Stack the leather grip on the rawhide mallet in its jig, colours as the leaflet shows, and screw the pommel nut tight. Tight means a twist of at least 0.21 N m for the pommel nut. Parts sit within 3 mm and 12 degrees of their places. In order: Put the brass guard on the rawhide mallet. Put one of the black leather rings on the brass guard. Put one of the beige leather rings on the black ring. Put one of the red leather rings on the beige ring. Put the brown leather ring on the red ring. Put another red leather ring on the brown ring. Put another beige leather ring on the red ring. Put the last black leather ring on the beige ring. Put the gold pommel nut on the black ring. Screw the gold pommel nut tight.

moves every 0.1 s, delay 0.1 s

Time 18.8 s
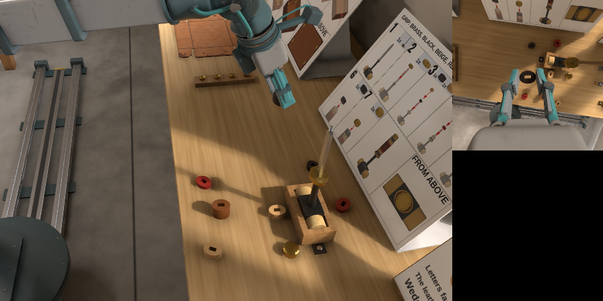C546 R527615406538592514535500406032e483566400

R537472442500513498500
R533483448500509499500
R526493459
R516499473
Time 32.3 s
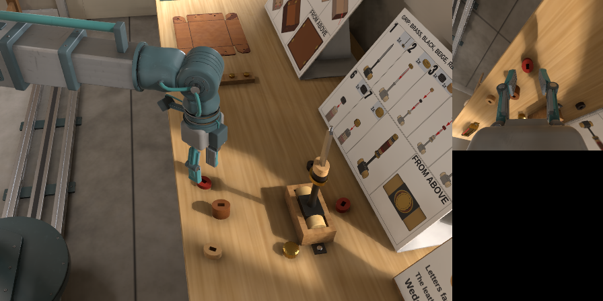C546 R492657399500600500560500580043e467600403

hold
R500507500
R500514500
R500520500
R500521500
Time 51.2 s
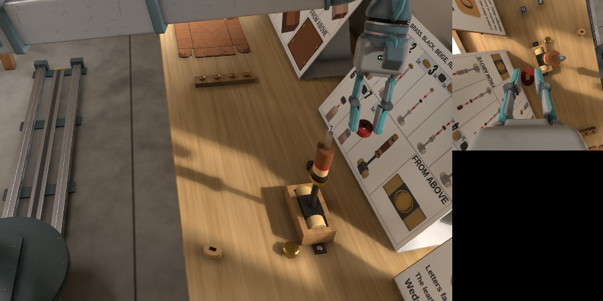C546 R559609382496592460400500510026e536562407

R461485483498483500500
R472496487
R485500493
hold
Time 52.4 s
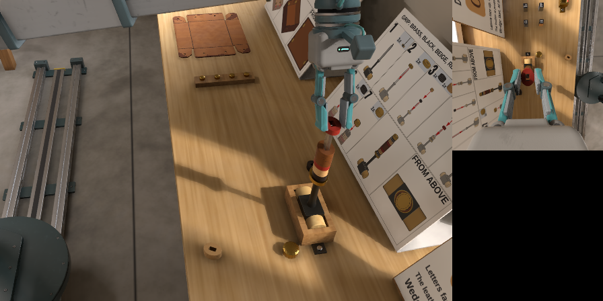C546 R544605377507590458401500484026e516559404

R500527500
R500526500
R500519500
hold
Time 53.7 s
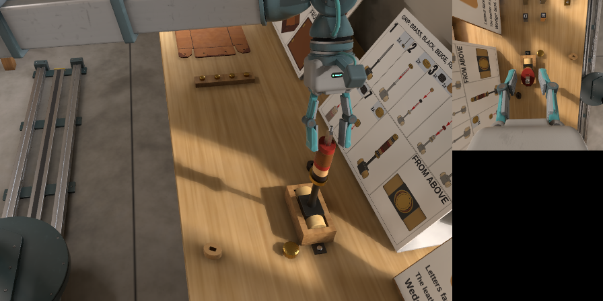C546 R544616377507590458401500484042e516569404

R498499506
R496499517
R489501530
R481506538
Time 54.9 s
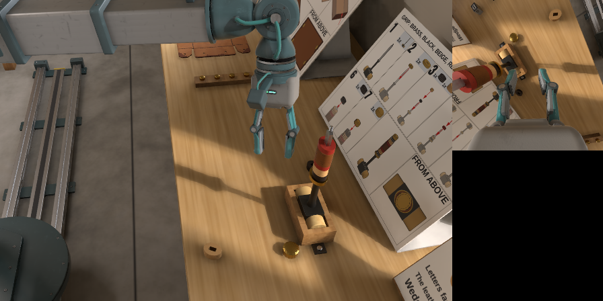C546 R524630386505595468407516533042e496579407

R478523476511544490500
R478522475511545491500
R478522475511545493500
R478523475511545494500
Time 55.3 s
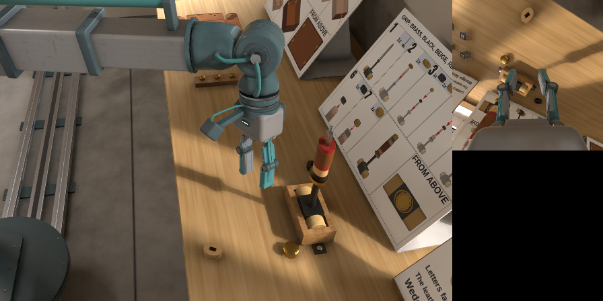C546 R515639377503598480445518582042e490585395

R478523475510546495500
R478522475510546496500
R476524474510545498500
R474527470510543499500
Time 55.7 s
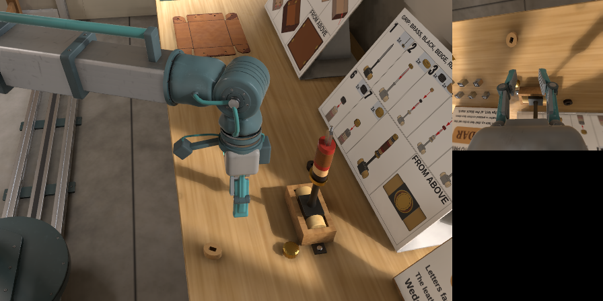C546 R507647368501600492498508600042e483591382

R473528469507534500500
R476524472504521500500
R483517480502510501500
R491509490
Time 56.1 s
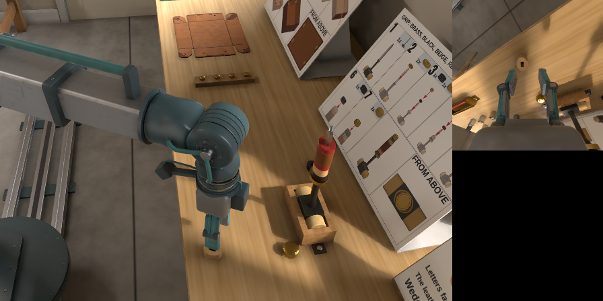C546 R498656358500600500534500594042e476598369

hold
hold
hold
R500506500500499500500
R500513500
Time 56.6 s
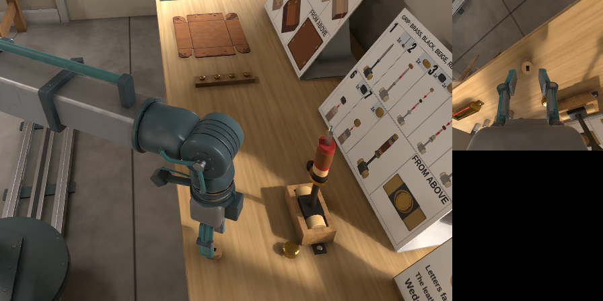C546 R497657357500600500536500593042e474600367

R501520500
R501521500
R500518500
R500513500
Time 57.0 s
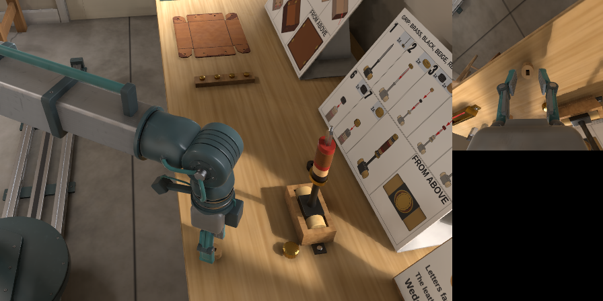C546 R497663357500600500535500594042e474605366

R500507500
hold
hold
hold
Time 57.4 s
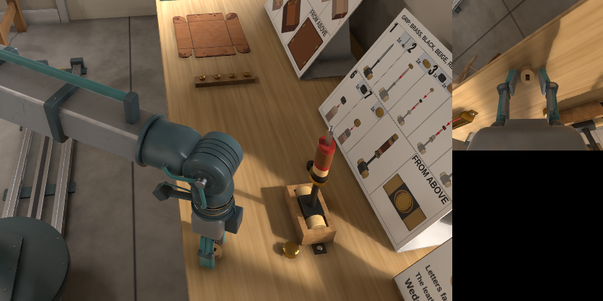C546 R497666357500600500535500594042e474608366

R500500500500499500478
hold
hold
hold
hold
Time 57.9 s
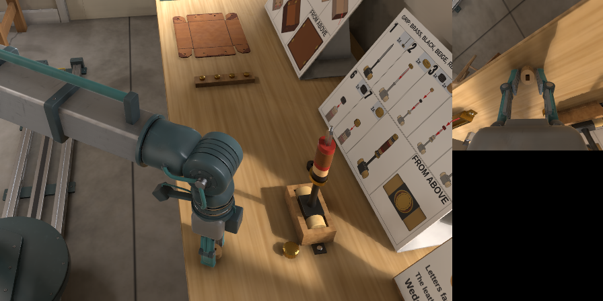C546 R497666357500600500534500594034e474608366

hold
R500498500
R501488500500499500493
R502476501500495500504
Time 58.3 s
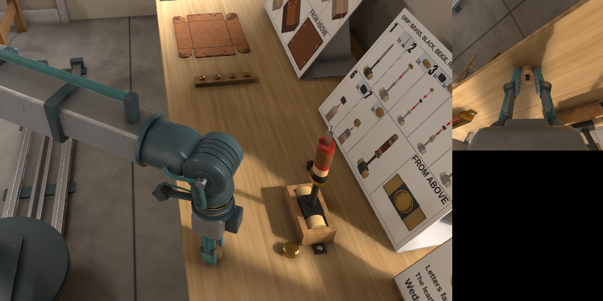C546 R497666357500600500534500594025e474608366

R507460504500483500500
R513450506500471500500
R518448508500461500500
R521451509500456500500
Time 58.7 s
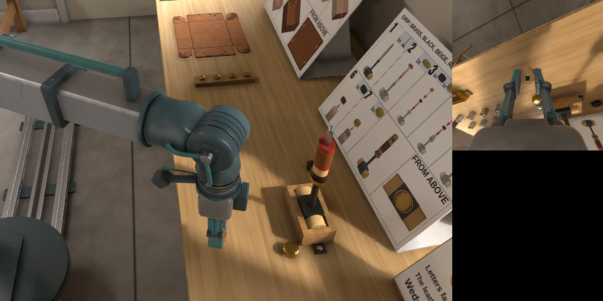C546 R499655358500600500518500598025e476598367

R521454509500454500500
R522455510500453500500
R522456510500453500500
R522456510500453500500
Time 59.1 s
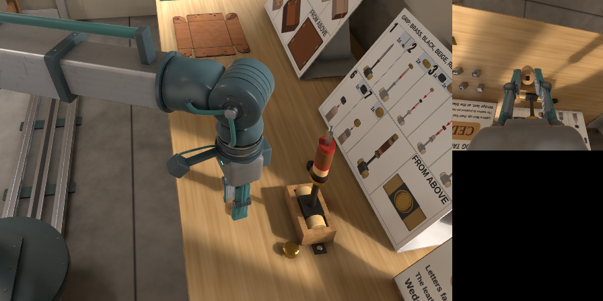C546 R507636361500600500459500591025e483583370

R522456510500454500500
R523457510500454500500
R525459511500453500500
R527460512500453500500
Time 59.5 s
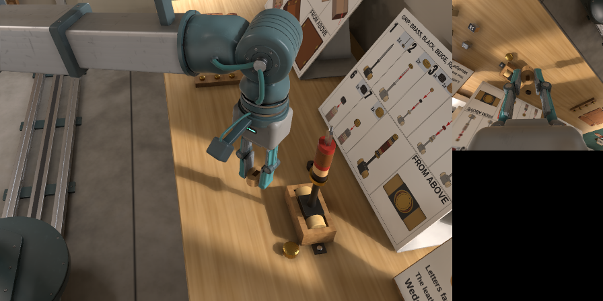C546 R515621365500600500417500556025e491570372

R531462514500453500500
R536463517500455500500
R546468521500463500500
R553474524500472500500
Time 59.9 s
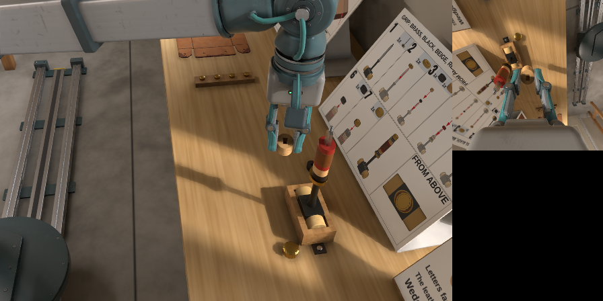C546 R526607369500600499400500504025e501558376

R550485523500484500500
R539494517
R523499510
hold
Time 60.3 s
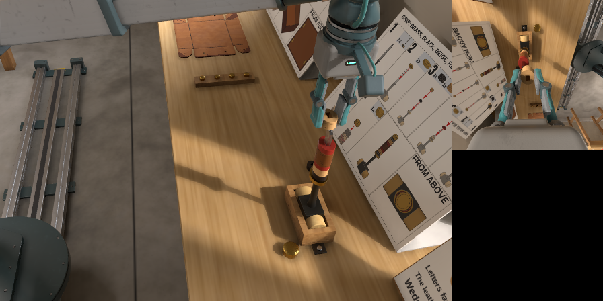C546 R541602376500600499401499485025e518551382

hold
hold
hold
R500505500500499500500
R500509500
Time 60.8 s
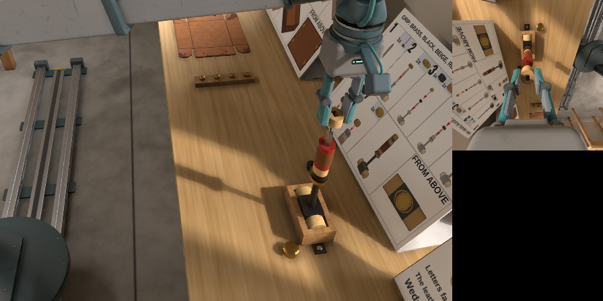C546 R544602377500600499401500485025e520552383

R500512500
R500513500
R499515500
R500517500
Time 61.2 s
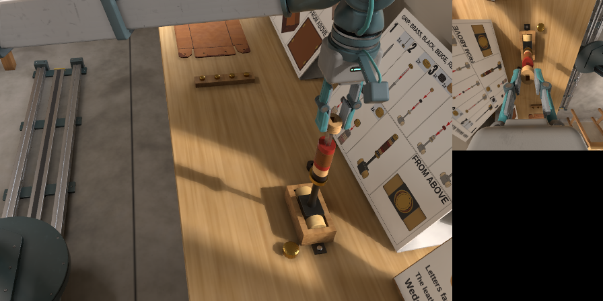C546 R544606377500600499401500484025e520555383

R500520500
R500520500
R500515500
hold
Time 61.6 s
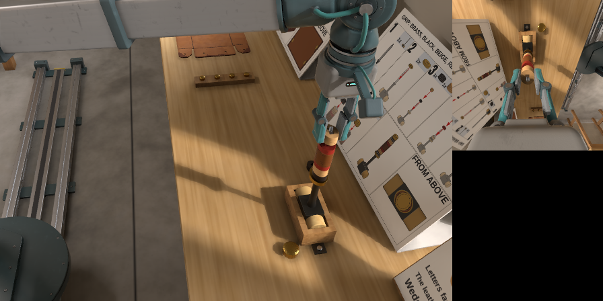C546 R544612377500600499401500484025e520561383

R500502500
hold
hold
R500500500500500500516
hold
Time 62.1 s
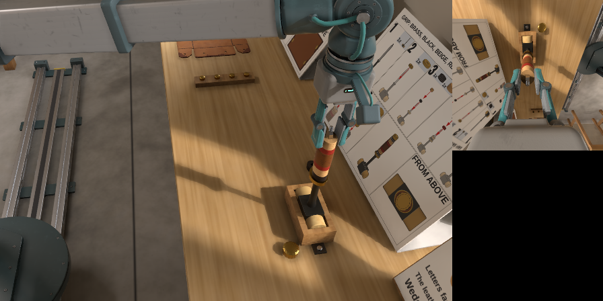C546 R544614377500600499401500484025e520562383

hold
hold
hold
hold
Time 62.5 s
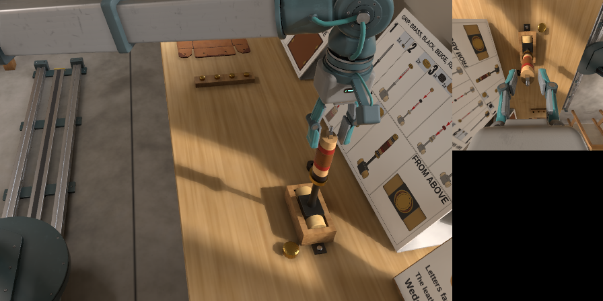C546 R544614377500600499401500484041e520562383

R499500506
R498498516
R497502531500498500500
R498511545500495500500
R500527551500491500500
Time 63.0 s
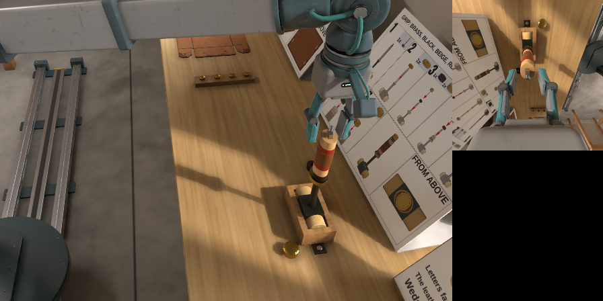C546 R543614382500600499401500483041e519562387

R505543551500486500500
R509556544500483501500
R512564537501481500500
R513568530501482500500
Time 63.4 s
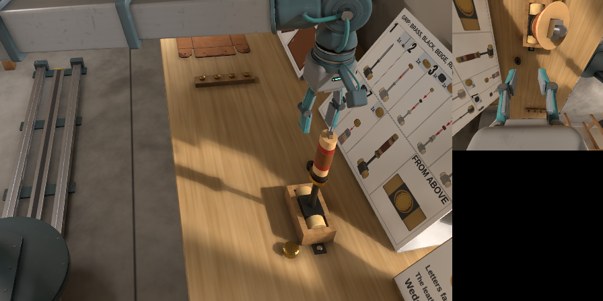C546 R545626399500600499405500469041e520573402

R514569524501483500500
R513561519500487500500
R511547514
R507529508
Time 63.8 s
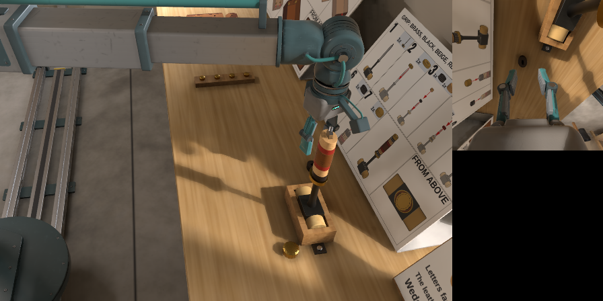C546 R549647407500600500412500452041e525594410

R503514504
hold
hold
hold
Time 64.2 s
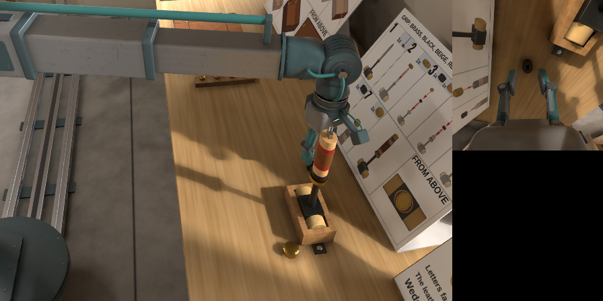C546 R551657410500600499414499449041e527600412

R500506500
R500513500
R500520500
R500521500
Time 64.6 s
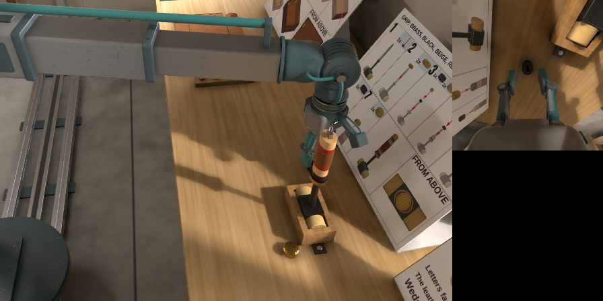C546 R551660410500600500414500449041e527602412

R500518500
R500513500
R500507500
hold
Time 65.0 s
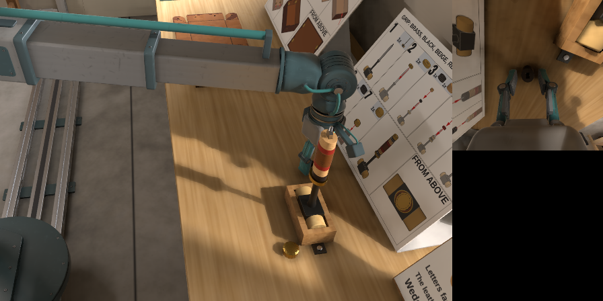C546 R551666410500600500414500449041e527608412

hold
hold
R500500500500500500478
hold
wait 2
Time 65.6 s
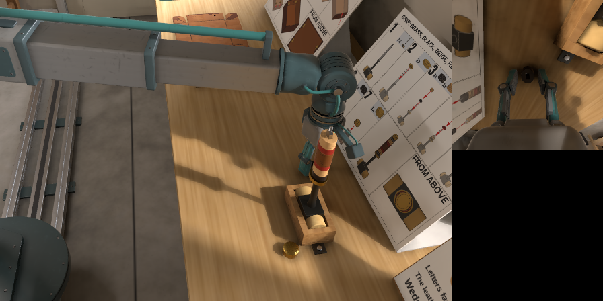C546 R551666410500600500414500449039e527608412

hold
hold
R500494500500500500493
R499482499500500500504
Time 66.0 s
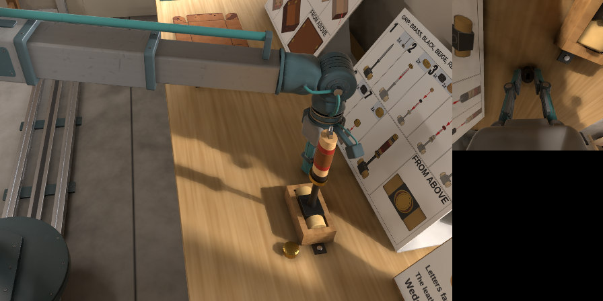C546 R551666410500600500414500449024e527608412

R499463497500502500500
R498444492500505500500
R498431488500508500500
R497423484500511500500
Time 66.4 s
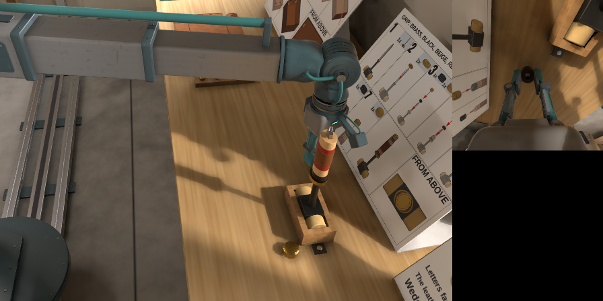C546 R551656409500600500413500451024e526599411

R496421482500514500500
R496421480500515500500
R495423475500515501500
R493426468500515501500
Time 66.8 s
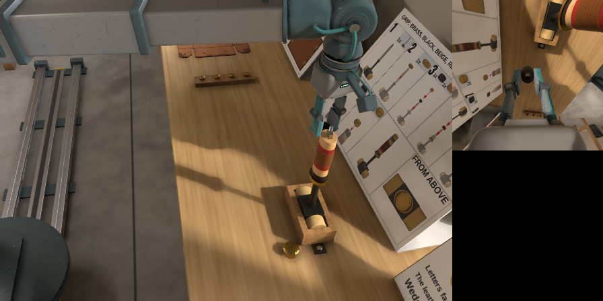C546 R550632404500600500408500462024e525575406

R491436458500514501500
R489451448500512500500
R489469446500508500500
R491486453
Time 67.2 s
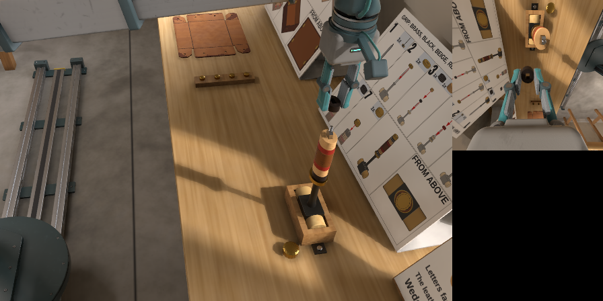C546 R547608393500600500402500479024e523555394

R493496467
R497501483499501500500
R499501494
hold
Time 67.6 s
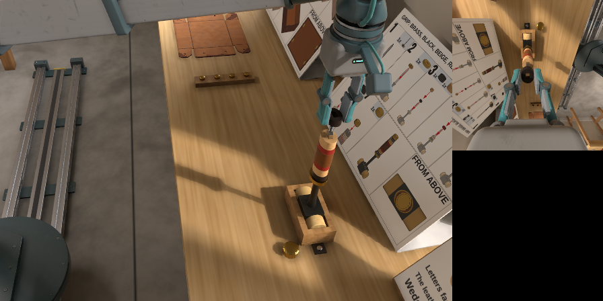C546 R544602377500600500401500484024e520551383

hold
R500505500
R500509500500499500500
R500513500
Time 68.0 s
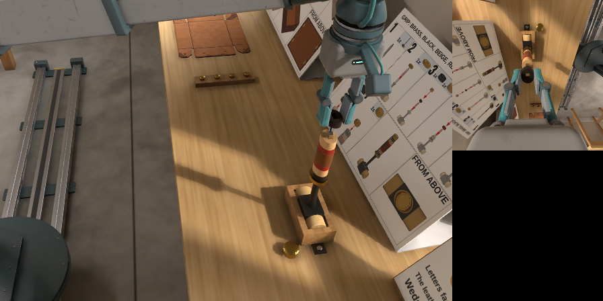C546 R544602377500600499401500484024e520552383

R500514500
R500515500
R500515500
R500511500
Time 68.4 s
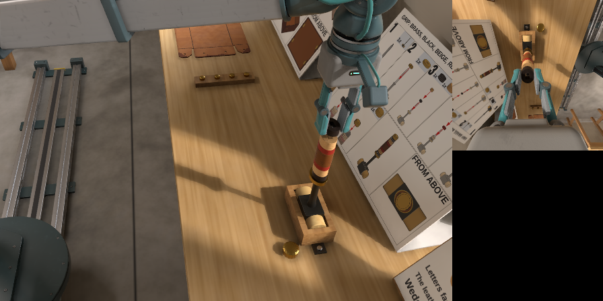C546 R544607377500600499401500483024e520556383

hold
hold
hold
R500500500500500500522
hold
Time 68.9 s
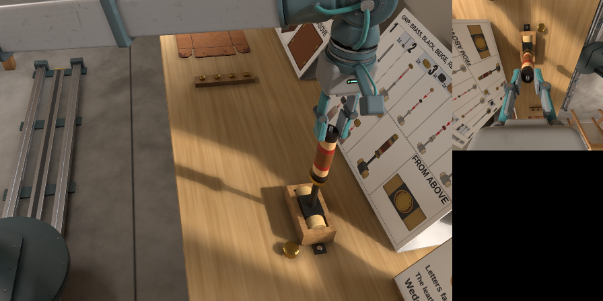C546 R544610377500600499401500483024e520559383

hold
hold
hold
hold
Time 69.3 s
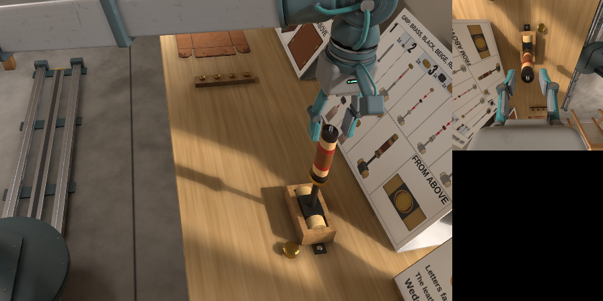C546 R544610377500600499401500483046e520559383

R500500498
R502500488
R503502474
R504509458500501500500
